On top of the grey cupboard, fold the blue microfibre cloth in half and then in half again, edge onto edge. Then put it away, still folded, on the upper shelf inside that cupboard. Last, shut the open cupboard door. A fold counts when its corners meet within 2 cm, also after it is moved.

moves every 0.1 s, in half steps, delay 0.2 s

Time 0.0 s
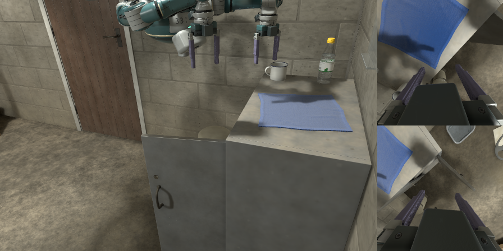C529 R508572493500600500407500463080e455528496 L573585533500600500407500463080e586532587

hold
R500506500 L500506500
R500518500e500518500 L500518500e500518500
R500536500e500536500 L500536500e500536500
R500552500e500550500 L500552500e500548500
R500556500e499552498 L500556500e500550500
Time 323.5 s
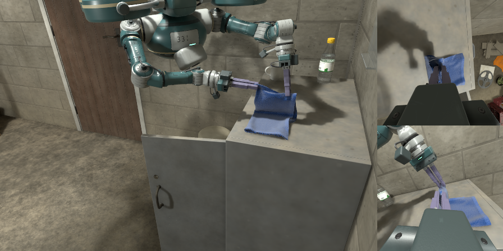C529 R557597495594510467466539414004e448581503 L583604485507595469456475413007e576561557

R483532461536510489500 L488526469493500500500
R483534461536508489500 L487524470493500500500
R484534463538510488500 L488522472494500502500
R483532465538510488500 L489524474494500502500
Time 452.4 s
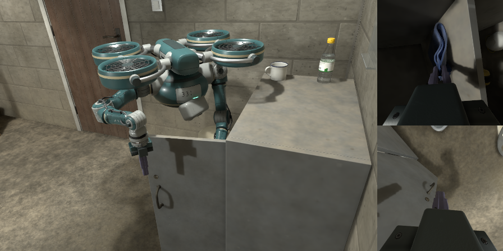C529 R445667461500600500407500463000e405614499 L562722488569550447460586531009e531666568

L522472482501500502500
L522472482
L524472479
L527474479503498501500
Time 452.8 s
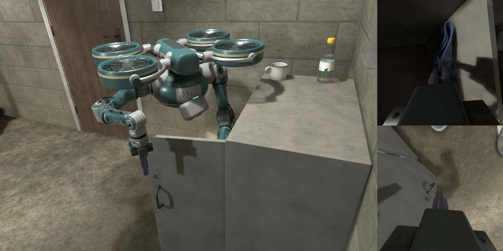C529 R445668461500600500407500463000e405614499 L566716485568551448459586531009e535666567

L526476477
L525476480501500502500
L525476480
L527476479501500502500
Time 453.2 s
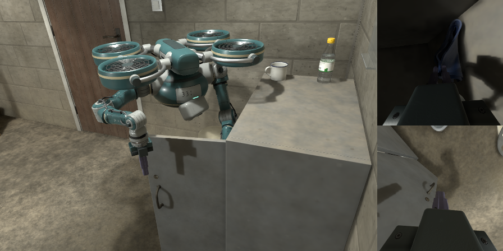C529 R445667461500600500407500463000e405614499 L571711481568552449458585532009e537664564

L526478477
L526478477
L526478477
L527476479
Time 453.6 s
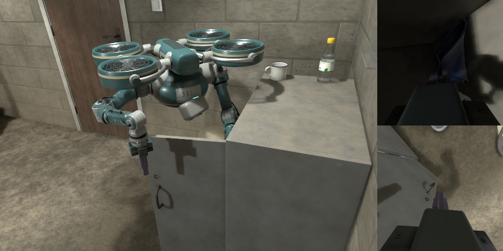C529 R445667461500600500407500463000e405614499 L576707477568553449458585532009e539662561

L527478479
L525480480
L520482484
L516484484
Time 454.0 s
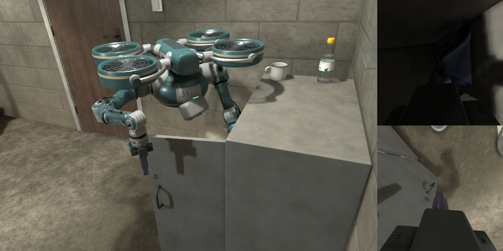C529 R445667461500600500407500463000e405614499 L581702472568553449458585532009e542659558

L514486488
L510490490
L507494495
hold
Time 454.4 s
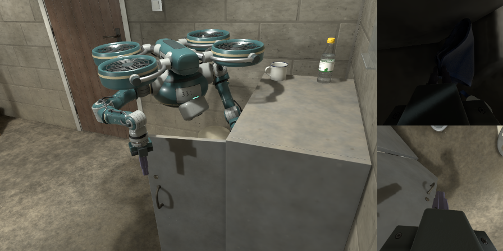C529 R445667461500600500407500463000e405614499 L585699469568553449458585532009e543657555

hold
hold
hold
hold
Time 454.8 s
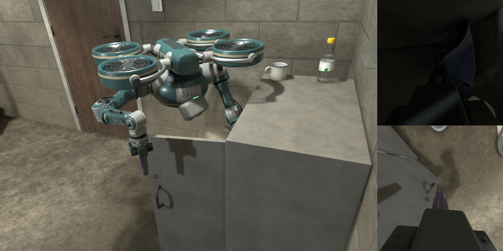C529 R445667461500600500407500463000e405614499 L586698469568553449458585532009e543656554

hold
hold
hold
hold
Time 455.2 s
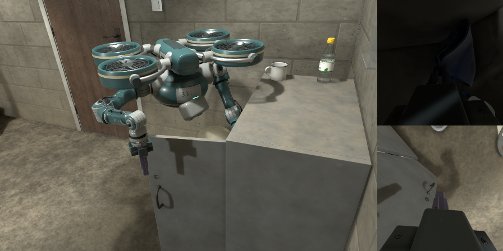C529 R445667461500600500407500463000e405614499 L586698469568553449458585532009e543656554

hold
hold
hold
L495504506
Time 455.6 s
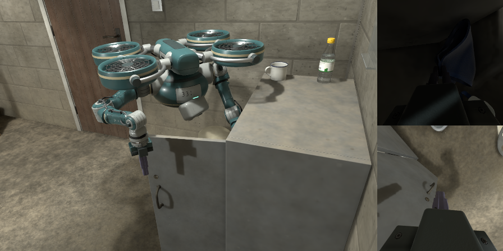C529 R445667461500600500407500463000e405614499 L586698469568553449458585532009e543656554

L489508512
L484512519
L480514521501502502500
L480516524500502500500
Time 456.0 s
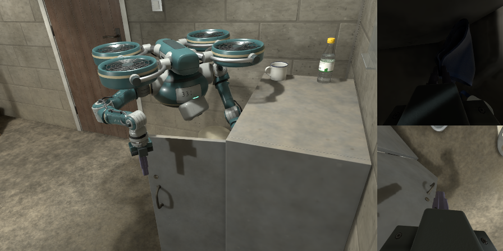C529 R445667461500600500407500463000e405614499 L585699470568553449458585532009e543657555

L478518525
L477520523
L476520521
L476520521499500498500
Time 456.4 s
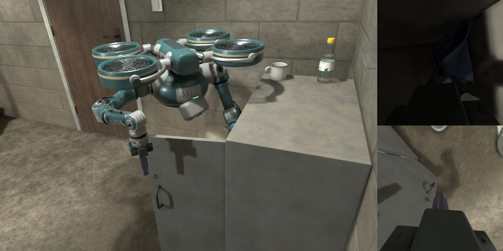C529 R445667461500600500407500463000e405614499 L581702474567553448458585532009e542660560

L474520523
L473520524
L473520521
L472520519
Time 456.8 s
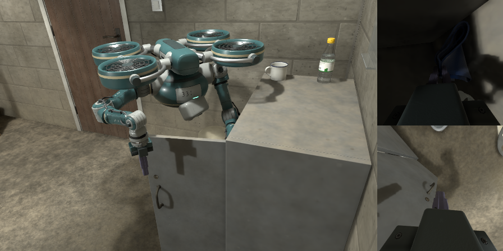C529 R445667461500600500407500463000e405614499 L576706479568552448459586532009e540663564

L472520519
L475518517
L479514515
L487508509
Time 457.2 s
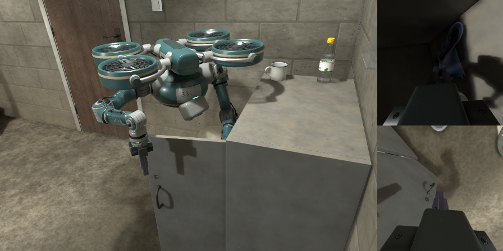C529 R445667461500600500407500463000e405614499 L571710482568552448459586531009e537665567

hold
hold
hold
hold
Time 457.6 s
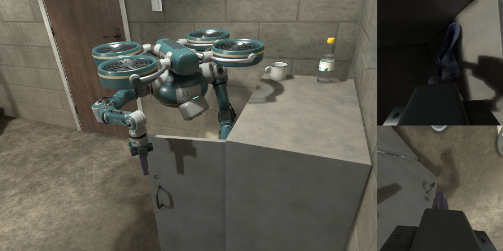C529 R445667461500600500407500463000e405614499 L568712485568552448459586532009e536666569

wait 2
L492504503
L482510505
L472514509
L468514510
L471516510
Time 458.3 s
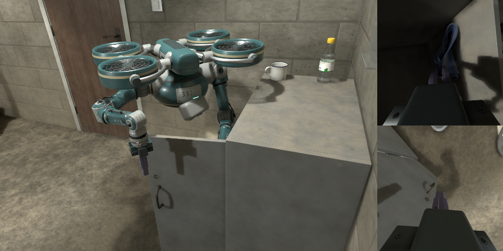C529 R445667461500600500407500463000e405614499 L566713485568552448459586532009e535666569

L471520510
L474522511
L475524510
L477524509
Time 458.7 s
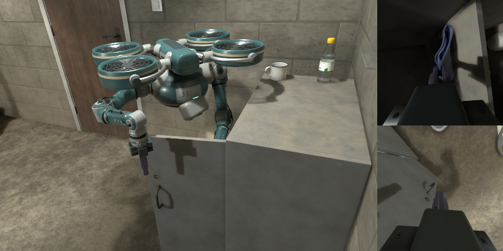C529 R445667461500600500407500463000e405614499 L560716487568552448459586531009e532667570

L480526509
L482526510
L486528507
L488528508
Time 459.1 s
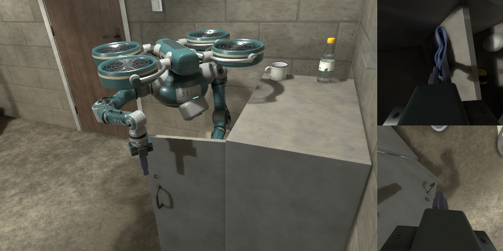C529 R445667461500600500407500463000e405614499 L556721489568552448459586531009e529667569

L490528507
L492528506
L495526503
L495524503
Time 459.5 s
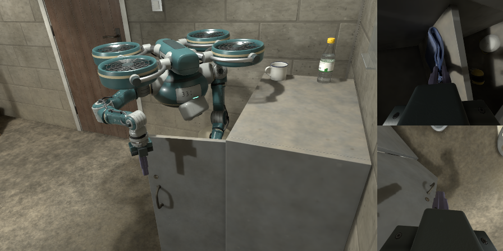C529 R445667461500600500407500463000e405614499 L554726490568551448459586531009e527666568

L498520504
L499514503
hold
hold
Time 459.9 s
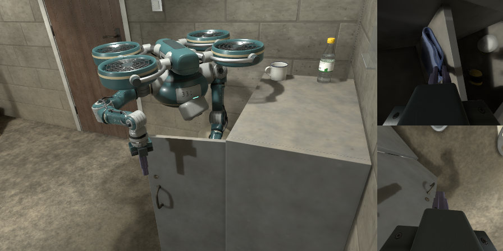C529 R445667461500600500407500463000e405614499 L553730491568551448459586531009e525665565

hold
L500502500500500500510
L500502500500500500512
hold
L502500496500500500515
L502496496
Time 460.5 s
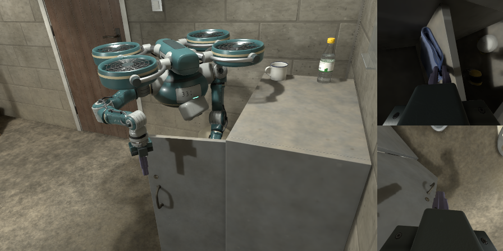C529 R445667461500600500407500463000e405614499 L553731491568551448459586531011e524665564

L503498498
L502496499
L497494502
L490496510
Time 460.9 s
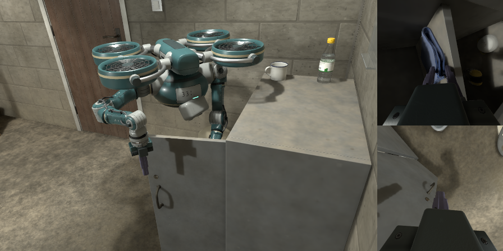C529 R445668461500600500407500463000e405614499 L553730491568551448459586531026e525665564

L485498513
L483500514
L480500514
L480500516
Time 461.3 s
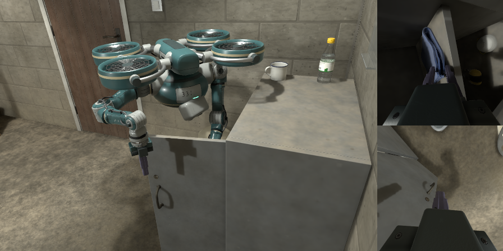C529 R445667461500600500407500463000e405614499 L552730492568552448459586531026e525666566

L477500516
L476500519
L475498517
L478496518
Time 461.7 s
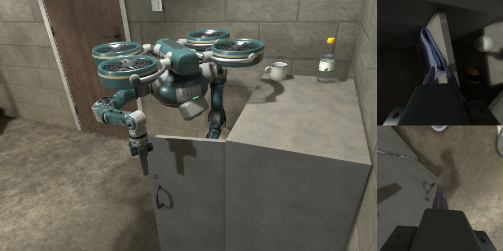C529 R445667461500600500407500463000e405614499 L548730495568551448459586531026e523667569

L480494516
L488494511
hold
hold
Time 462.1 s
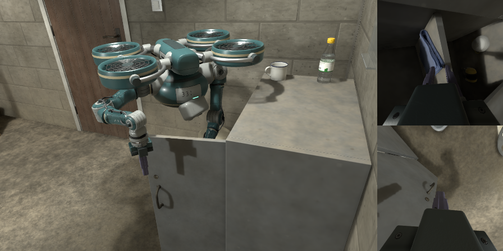C529 R445667461500600500407500463000e405614499 L544729498568551448459586531026e522668573

hold
L500498500496494505503
L498496501494486512506
L498492501490480517500
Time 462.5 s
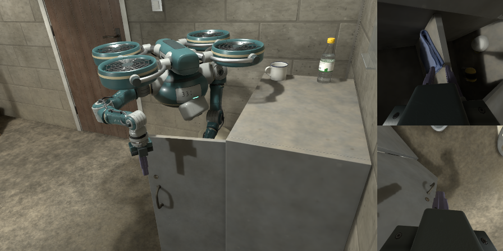C529 R445667461500600500407500463000e405614499 L543728499568551448459586531026e521668573

L499490503488476521510
L502488503486472522500
L502488503486472522503
L501488502486472522500
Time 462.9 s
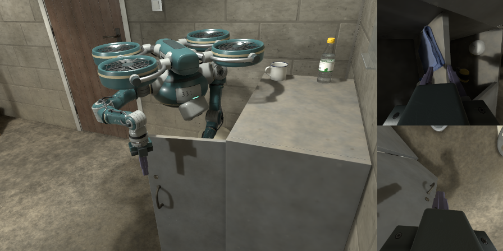C529 R445667461500600500407500463000e405614499 L543727499569556453446582519036e520668573

L498490501486472522504
L498490501486472522500
L499488503486472522504
L498488504484472523500
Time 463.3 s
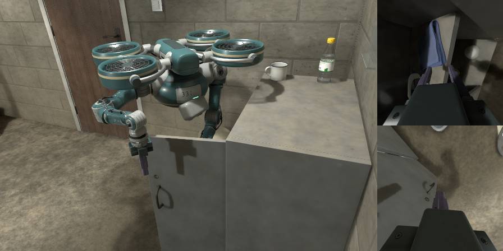C529 R445667461500600500407500463000e405614499 L543725500568562461432574500043e518668573

L498488504486474522504
L499490503485474520500
L498488501486472522503
L498488501486472522500
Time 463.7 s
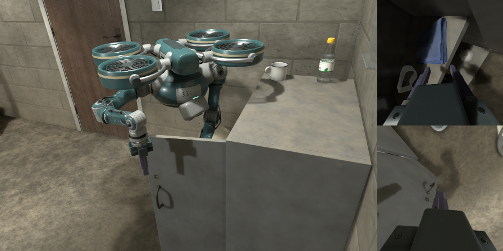C529 R445667461500600500407500463000e405614499 L543722500565568466424562480051e517667573

L498488501486472522504
L498490501486472522500e506500498
L497490502486474522504e512502496
L498488501485474520500e509502499
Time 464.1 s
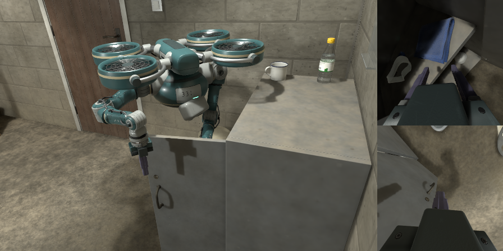C529 R445667461500600500407500463000e405614499 L542720501560575471422547459058e515667572

L498488501486472522504
L497490502484472523500e502500499
L496488501486472522503e509500499
L498488501486474522500e509500499
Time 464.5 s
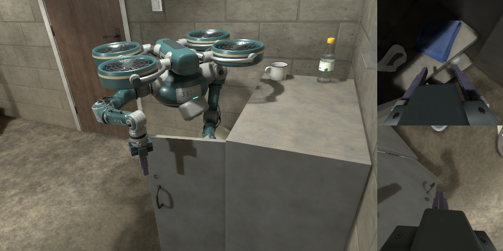C529 R445667461500600500407500463000e405614499 L542718501554580474425531441066e516667572

L497488499486472522504e506500498
L497488499486472522500e503500501
L497488499486474522500e504502499
L497490499488478518500e501500502
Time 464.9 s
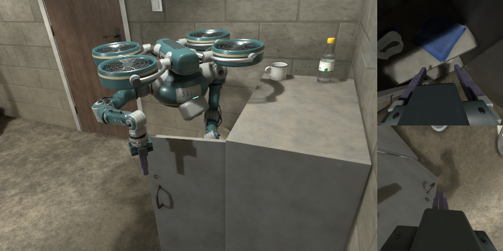C529 R445667461500600500407500463000e405614499 L541716501546585475434514426073e517667572

L498492501490482514500
L498496501494490509500
L500498500498496504503
hold
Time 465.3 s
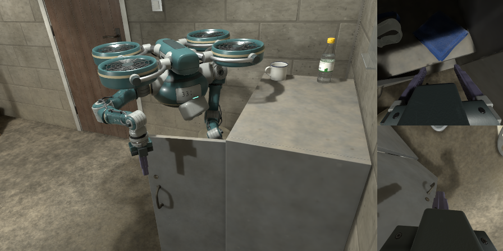C529 R445667461500600500407500463000e405614499 L541714501539588474444500417073e517667572

hold
hold
hold
hold
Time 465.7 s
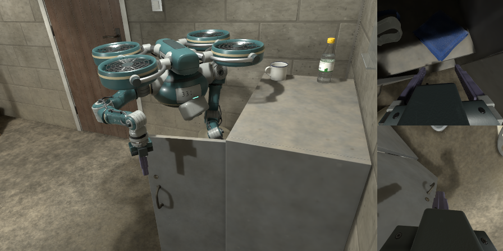C529 R445667461500600500407500463000e405614499 L541714501539588474445500416076e517667572

L500500500500500500460
L500500500500500500460
L500500500500500500460
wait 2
L500500500500500500460
L500500500500500500461
hold
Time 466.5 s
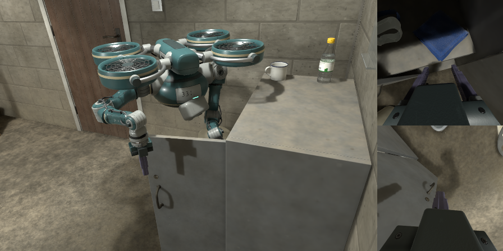C529 R445667461500600500407500463000e405614499 L541714501539588474445500416055e517667572

hold
hold
hold
hold
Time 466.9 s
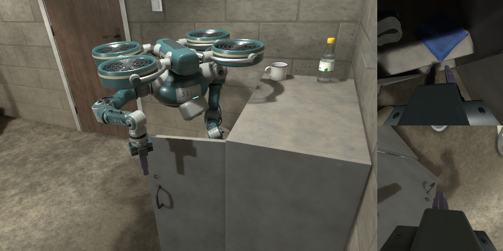C529 R445667461500600500407500463000e405614499 L541714501539588474445500416020e517667572

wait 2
R500496500 L500496500
R500482500e500484500 L500484500e500484500
R500464500e500466500 L500466500e500466500
R500450500e500452500 L499450498e500452500
R500444500e500450500 L499442498e500450500
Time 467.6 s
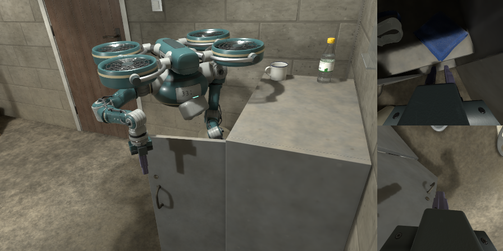C529 R445665461500600500407500463000e405614499 L541712501539588474445500416020e517666572

R500446500e500450500 L500444500e500452500
R500452500e500452500 L500452500e500452500
R500464500e500456500 L500466500e501454502
L500482500e501470502
